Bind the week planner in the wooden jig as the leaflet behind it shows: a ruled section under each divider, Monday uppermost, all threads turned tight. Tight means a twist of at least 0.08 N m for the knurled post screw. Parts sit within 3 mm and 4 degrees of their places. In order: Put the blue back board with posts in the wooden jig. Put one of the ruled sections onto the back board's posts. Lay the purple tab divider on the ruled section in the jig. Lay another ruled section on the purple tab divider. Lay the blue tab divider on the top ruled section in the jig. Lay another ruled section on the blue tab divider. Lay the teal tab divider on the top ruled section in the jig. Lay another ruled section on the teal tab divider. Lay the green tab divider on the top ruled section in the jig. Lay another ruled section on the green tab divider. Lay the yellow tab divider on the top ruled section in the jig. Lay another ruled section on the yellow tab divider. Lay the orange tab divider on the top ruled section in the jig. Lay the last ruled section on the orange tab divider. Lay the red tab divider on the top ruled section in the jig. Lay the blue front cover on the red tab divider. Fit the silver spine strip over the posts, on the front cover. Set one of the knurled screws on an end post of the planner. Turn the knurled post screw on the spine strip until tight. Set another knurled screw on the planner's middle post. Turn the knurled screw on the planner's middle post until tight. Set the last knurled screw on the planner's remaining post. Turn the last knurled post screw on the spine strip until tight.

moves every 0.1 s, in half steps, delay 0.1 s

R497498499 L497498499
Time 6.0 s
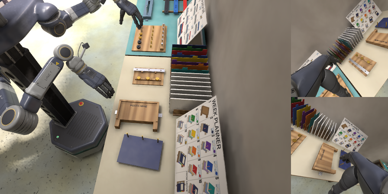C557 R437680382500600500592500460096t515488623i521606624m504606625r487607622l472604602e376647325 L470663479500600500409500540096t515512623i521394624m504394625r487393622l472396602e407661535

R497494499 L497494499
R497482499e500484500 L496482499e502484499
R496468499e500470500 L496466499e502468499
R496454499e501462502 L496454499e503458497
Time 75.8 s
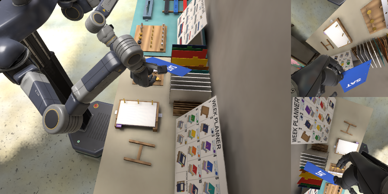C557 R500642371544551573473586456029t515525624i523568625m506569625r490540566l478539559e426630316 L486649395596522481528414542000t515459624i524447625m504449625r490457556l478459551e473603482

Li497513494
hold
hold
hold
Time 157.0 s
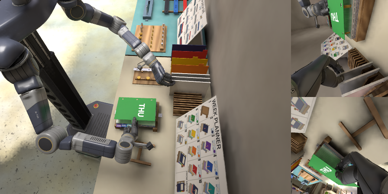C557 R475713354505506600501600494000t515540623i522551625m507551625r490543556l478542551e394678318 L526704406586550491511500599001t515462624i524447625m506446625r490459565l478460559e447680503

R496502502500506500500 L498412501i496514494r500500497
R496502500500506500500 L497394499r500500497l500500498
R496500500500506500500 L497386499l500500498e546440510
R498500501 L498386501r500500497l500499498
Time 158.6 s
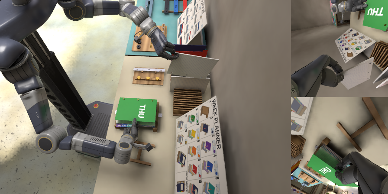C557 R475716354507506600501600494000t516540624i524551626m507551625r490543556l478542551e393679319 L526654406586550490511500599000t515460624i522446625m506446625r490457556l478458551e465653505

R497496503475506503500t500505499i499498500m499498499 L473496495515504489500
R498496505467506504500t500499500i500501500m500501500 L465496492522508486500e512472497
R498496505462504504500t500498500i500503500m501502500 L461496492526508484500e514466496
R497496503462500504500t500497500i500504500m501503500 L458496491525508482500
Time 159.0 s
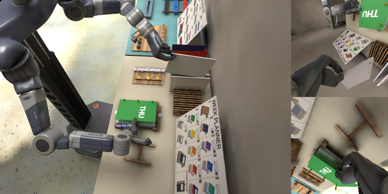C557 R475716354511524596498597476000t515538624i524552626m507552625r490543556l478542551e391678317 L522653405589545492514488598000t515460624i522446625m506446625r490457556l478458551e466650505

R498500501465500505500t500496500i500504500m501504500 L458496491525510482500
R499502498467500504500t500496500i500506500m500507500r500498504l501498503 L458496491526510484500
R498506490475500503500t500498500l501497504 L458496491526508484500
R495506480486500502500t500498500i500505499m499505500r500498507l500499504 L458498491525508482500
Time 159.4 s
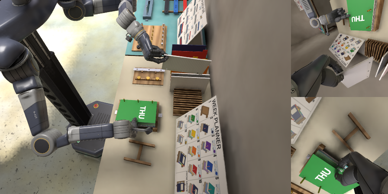C557 R475717354510549586494587451008t515534624i524557626m508557625r490543557l478542552e393673314 L513652403593535494518468593000t515460624i522446625m506446625r490457556l478458551e469644503

R494500468t500491500i500510499m499510500r500500504l500499502e497486488 L457496489525510482500
R496484462i500509500r500500504l500500502 L457496489526508484500
R503452472502506499500 L458496491526508484500
R510420489502510499500r500500502l500500502 L459498492527508483500
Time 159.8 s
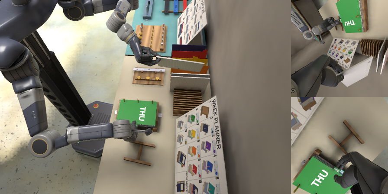C557 R474717347510555583493584445025t515527624i524567625m506567625r490541563l478540556e393671311 L505652400597524493519448584000t515460624i522446625m506446625r490457556l478458551e472637498

R517402508502514499500r500500502e521464484 L459496492527508481500
R523398520502516499500l500500502e531460486 L459496492525510482500t502474488i499514494
R526396528502516499500r500499501e538460491 L459496492525510482500
R528396531502516499500e544456495 L459498492526508484500
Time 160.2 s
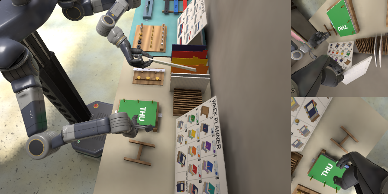C557 R479698347518554582488584447029t515525624i524569626m506569625r490541566l478540558e396664308 L496651398599513490516431570000t515461624i522446625m506446625r490457556l478458551e475629491

R528398533502516499500e546454499 L461498492524508485500t501473488i497512495m499513493
R528400533502516499500l501499501e549450502 L464496493522508486500
R529400535502518499500e551448505 L472496495517506488500
R531400539502518499500e551446510 L481498498511502491500t502472487i497510496
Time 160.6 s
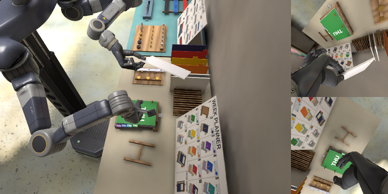C557 R485676354529553580482585450029t515524624i524569626m506569625r490540566l478539559e406653308 L488650396599504485512418555000t515462625i524448625m509446625r490457556l478458551e477622481

R533402542502516499500e554444517 L489498501
R534406546502516499500e555442523 L497498503502500499500
R536412550502516499500e555440530
R537420551502514499500e551446534
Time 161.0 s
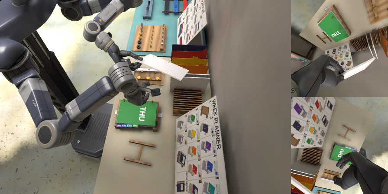C557 R493655362539552576476585453029t515524624i524569626m506569625r490540566l479539560e417641311 L486650395599501484509414551000t515462625i524448625m509447625r490457556l478458551e477620478

R526444543502508499500e538462529 Lm496513492
R515470528501504497500e522480519
R506488513e511494510
Re503496503
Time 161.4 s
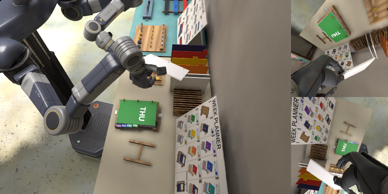C557 R500642371544552573473586456029t515524624i524569626m506569625r490540566l479539560e426632317 L486650395599501484510414551000t515462625i524448625m509447624r490457556l478458551e477620478

R498500501 Lt503471486i498509496m496514492
hold
R498500501500500500500 Lm498513493
Lt503472487m501509496
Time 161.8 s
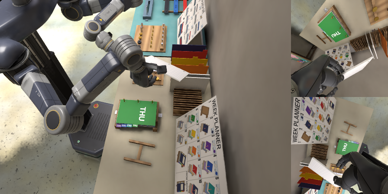C557 R500642371545551573473586456029t515524624i524569626m506569625r490540566l479539560e426631317 L486650395599501484510414551000t515462624i524447625m504447624r490457556l478458551e477620478

hold
Lm497512493
R497500503
R502504508501502502500 Lm501510495
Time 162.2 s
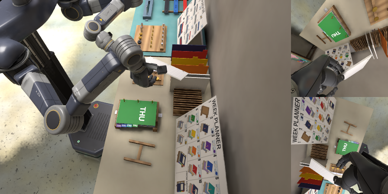C557 R500642371545551573473586456029t515524624i524569626m506569625r490540566l479539560e426631317 L486650395599501484510414551000t516462624i525447625m504447624r490457556l478458551e477620478

R508508516502502504500t500503500i500495500m500496500 Lt501471487i497511496m503507497
R513516527502502504500t500504500m500495500
R518524534502504504500m500495500 Lm500510495
R517524532t500503501i500498500
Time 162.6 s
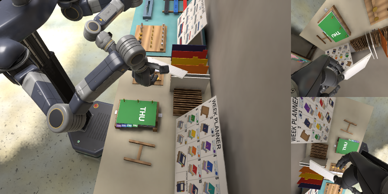C557 R502644374545552573471586457024t515527624i524565626m506566625r490540566l479539560e428632319 L486650395599501484510414551000t517461624i525446626m505447625r490457556l478458551e477620478

R512518525501502502500t500501500i500498500
R506512517t500508498i499494498m500496498r500501498l500501498
R502508510t500505500i500494500m500495500r499500500l500501500
R500502504l500500501 Lt499472486i496512495
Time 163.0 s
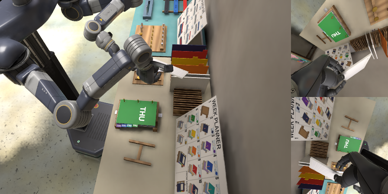C557 R506649380545552573469585459016t515531624i524561625m506563625r490540566l479539559e431634323 L486650395599501484510414551000t517461625i525446626m506447625r490457556l478458551e477620478

Rt500501501i500497501m500497501r500500501
Rt500504500i500495500m500495500
Rt500505500i500494500m500495500
Rt500505500i500494500m500495500
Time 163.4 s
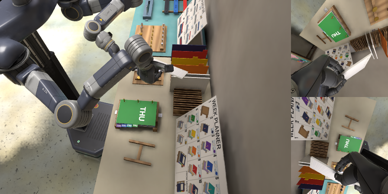C557 R506649380545552573469585459007t515535624i524556626m506557625r490540566l479539560e431634323 L486650395599501484510414551000t516461624i524446626m506447625r490457556l478458551e477620478

Rt500502499i500498499m500499499 L496498502499500498500
Rt501510497i498495498m500497498r500500498l500500498
Rt502518493i498492496m499494496r500500497 Lt499478491i498509497m500508496
Rt503523491i498492496m499492496r500500497l501500497 L496500500t500493498i499503499m500503499
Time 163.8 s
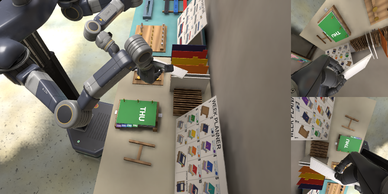C557 R506649380545552573469585459002t515535625i523551626m506553625r490540566l479539560e431634323 L486650395599501483509414551000t516461624i524446626m506447625r490457556l478458551e477620478

Ri498493496r500500497 L492500502t500501500i500499500m500499500
R496500495t503524491i498491496m500492497r500500497l501501497 L478498504t500502500i500498500m500498500e500490491
R494500487502498499500i498491496r500500497 L464498508500500500500t500502500i500497500m500497500
R489504461504498498500t503523491m499493497r500500497l500500498 L459498517497498503500t500503500i500496500m500496500
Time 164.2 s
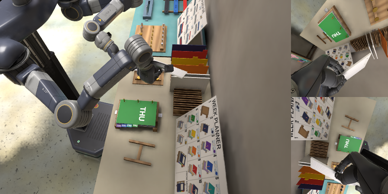C557 R506649380545552573469585458000t515536625i523550626m506552624r490540562l479539556e431634323 L484650395599501483509415551004t516464625i525444626m506445625r490457556l478458551e477619477

R480512437505496497500i497492496r500500497l500500498 L467496524493496510500t500504499i499494499m500494500r500500503l500502504
R470526419509492496500e445536453 L497496532486494517500t499503499i499496499r500501504l500501503
R460538413515488493500i498493497r500501498l500501498e433548449 L527498540482490524500t499502500r500502507l501502506
R453550416518484492500 L547502549479488525500r500501504l501500503
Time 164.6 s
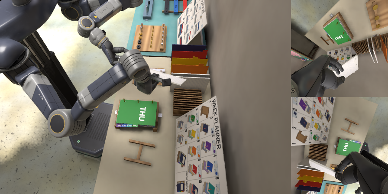C557 R502652368543548576472588461000t514536625i523549625m505552624r490540558l479540553e424639316 L479650400599507486514418556013t516467624i524439625m506440625r490458558l478460553e477621480

R449560427520482491500 L552506551477488526500t500498500i500502500m500501500r500501506l501501505
R446570439522482490500r499501499l500501499 L555508552477486526500t500494499i500501500m500502500r500501503
R443578449524480489500 L556512554477486526500t500498500i500501501r500501503
R444586460525478488500e434572506 L556516554474486525500t500496499i500501500r500500501
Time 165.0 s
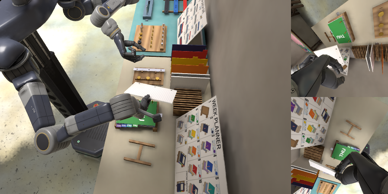C557 R491665351536533587482594472000t514536625i523549625m505552624r490541557l478541552e407655309 L490652411597525492523433570011t515466624i524440625m506440625r490460565l479461559e471631502

R445592470526478490500r500501499e442564513 L558520555474486525500t501491497i499504498m500504498r500499498l500500498
R449596486524480491500e455560521 L558524555476486524500t500501500i500501500m500500501r500499500l500500501
R455598499520482491500 L559528557475486522500m500499501r500500501l500500501
R467596515515486493500 L560532558472486521500t499506502
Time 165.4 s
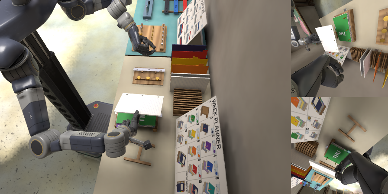C557 R479684345523512596493599489000t514536625i523549625m505552624r490542556l478542551e394670312 L503657423591542496526452584002t516460623i523442624m506443624r490459565l479461559e460643518

R479588525511490495500 L562538559472486520500
R488570526505494497500 L563546561473486519500
R494548520502498499500t505524491i498494497r500501500 L562554562473486517500
R498526514 L560562558472486511500e449560504
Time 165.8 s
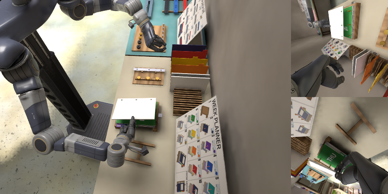C557 R474703349516503599498600498000t514536625i523549625m505552624r490542556l478542551e390680318 L516666435583555495522475594010t515466624i524441625m506441625r490460566l479461560e448656524

L553572553473486504500e447562496
R498500501 L542582544476490496500
L531582534482492489500
L516566521490494487500
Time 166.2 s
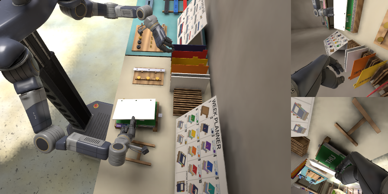C557 R474706351516503599498600497000t514536625i523549625m505552624r490543556l478542551e390681320 L528682447582557491514495599010t515466624i524441625m506441625r490460566l479461560e435670523

L506542508495498489500
L501520502
L498504501499500498500
hold
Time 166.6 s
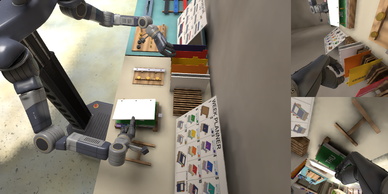C557 R474707351516503599497600497000t514536625i523549625m505552624r490543556l478542551e390681320 L531692449586550490511500599010t515466624i524441625m506441625r490460566l479461560e428679519

hold
hold
R498502496506502504500 L497514499
R499504494510506507500 L497528499502500499500
R500506496508506507500 L496540500
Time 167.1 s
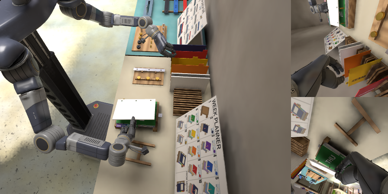C557 R474707350516502599496600499000t514536625i523549625m505552624r490543556l478542551e390681320 L531693449586550490511500599010t515466624i524441625m506441625r490460566l479461560e428680519

R499506503505504506500 L496542500e491512491
R500504513 L497540499
R501502522503498501500 L498534501t500495500i500505500m500504500
R501500522 L498520501t500494500m500505500
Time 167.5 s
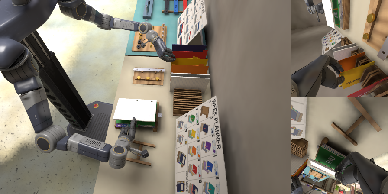C557 R475708351519498598492600503000t514536625i523549625m505552624r490543556l478542551e390682321 L531702449586550491511499599010t515466624i524441625m506441625r490460566l479461560e425683517

R500502515500498500500 Lt500494500i500506500m500505500
R500506509 L498500501t500495500i500506500m500506500
R499508503500498500500 Lt501494498i499504499m500503499r500500499l500500499
R498510501t505525490i499494497e505494496 L498498501t502484493i498508496m499507496r500500497l500500497
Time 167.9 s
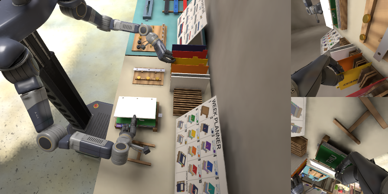C557 R475709354518498598492600503000t514536625i523549625m505552624r490543556l478542551e391682322 L531705449586550491511499599000t515461625i524446626m506446626r490460566l479461560e424684516

R497508499 L498492501t503474487i497512493m499511493l501500497
R497506499502502499500 L497470499t504472486i497512493m499511493r500500497
R497504499502506499500 L496446500i496513494m499512493r500500497l501499497
R496502500500506500500 L498422501t503474488e527466525
